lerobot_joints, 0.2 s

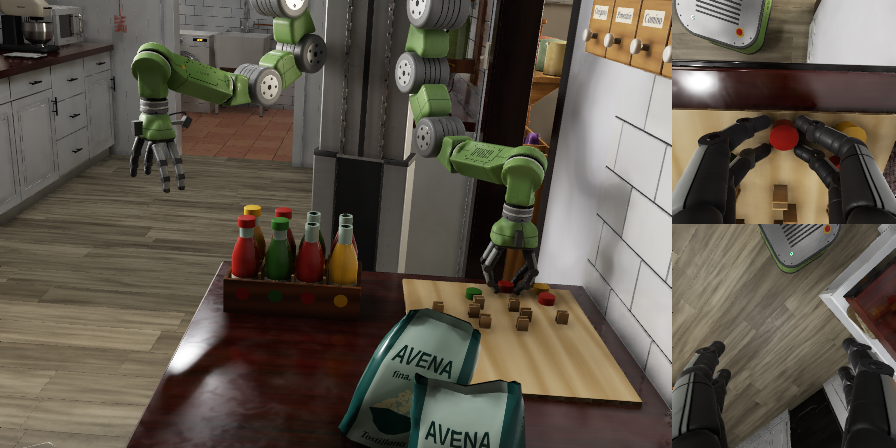R joints 24 -31 84 56 127 139 42, 418 -350 164, 0 0 -100, 49 87 0, 126, tips 18 -74 147, 18 74 147, -18 74 147, -18 -74 147. L joints 42 -14 40 71 139 120 22, 358 447 23, 0 0 -100, -25 97 0, 26, tips 19 20 147, 18 -22 146, -18 -23 146, -18 20 146. Torso joints 836. Base. Camera 1736 460 604, -91 -26 -33, -30 95 6
{"right_j1.pos": 24.4, "right_j2.pos": -31.1, "right_j3.pos": 83.5, "right_j4.pos": 56.0, "right_j5.pos": 127.1, "right_j6.pos": 138.6, "right_j7.pos": 42.1, "right_grip.pos": 100, "right_thumb_x.pos": 18.4, "right_thumb_y.pos": -73.9, "right_thumb_z.pos": 146.7, "right_index_x.pos": 18.4, "right_index_y.pos": 73.7, "right_index_z.pos": 146.7, "right_middle_x.pos": -18.4, "right_middle_y.pos": 73.7, "right_middle_z.pos": 146.7, "right_ring_x.pos": -18.4, "right_ring_y.pos": -73.7, "right_ring_z.pos": 146.7, "left_j1.pos": 42.1, "left_j2.pos": -14.0, "left_j3.pos": 39.9, "left_j4.pos": 71.1, "left_j5.pos": 139.3, "left_j6.pos": 119.8, "left_j7.pos": 21.9, "left_grip.pos": 20, "left_thumb_x.pos": 18.9, "left_thumb_y.pos": 19.5, "left_thumb_z.pos": 146.7, "left_index_x.pos": 18.4, "left_index_y.pos": -22.2, "left_index_z.pos": 146.2, "left_middle_x.pos": -18.4, "left_middle_y.pos": -22.9, "left_middle_z.pos": 146.2, "left_ring_x.pos": -18.4, "left_ring_y.pos": 20.0, "left_ring_z.pos": 146.4, "t1.pos": 835.9, "forward.pos": 0.0, "left.pos": 0.0, "turn_left.pos": 0.0}

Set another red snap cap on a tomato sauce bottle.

{"right_j1.pos": 24.3, "right_j2.pos": -31.1, "right_j3.pos": 83.5, "right_j4.pos": 55.9, "right_j5.pos": 127.0, "right_j6.pos": 138.6, "right_j7.pos": 42.1, "right_grip.pos": 100, "right_thumb_x.pos": 18.4, "right_thumb_y.pos": -73.8, "right_thumb_z.pos": 146.7, "right_index_x.pos": 18.4, "right_index_y.pos": 73.6, "right_index_z.pos": 146.7, "right_middle_x.pos": -18.4, "right_middle_y.pos": 73.6, "right_middle_z.pos": 146.7, "right_ring_x.pos": -18.4, "right_ring_y.pos": -73.6, "right_ring_z.pos": 146.7, "left_j1.pos": 42.0, "left_j2.pos": -14.2, "left_j3.pos": 39.7, "left_j4.pos": 71.2, "left_j5.pos": 139.5, "left_j6.pos": 119.5, "left_j7.pos": 22.1, "left_grip.pos": 14, "left_thumb_x.pos": 18.9, "left_thumb_y.pos": 14.6, "left_thumb_z.pos": 146.7, "left_index_x.pos": 18.4, "left_index_y.pos": -18.2, "left_index_z.pos": 146.2, "left_middle_x.pos": -18.4, "left_middle_y.pos": -18.8, "left_middle_z.pos": 146.2, "left_ring_x.pos": -18.4, "left_ring_y.pos": 15.1, "left_ring_z.pos": 146.5, "t1.pos": 835.9, "forward.pos": 0.0, "left.pos": 0.1, "turn_left.pos": 0.0}
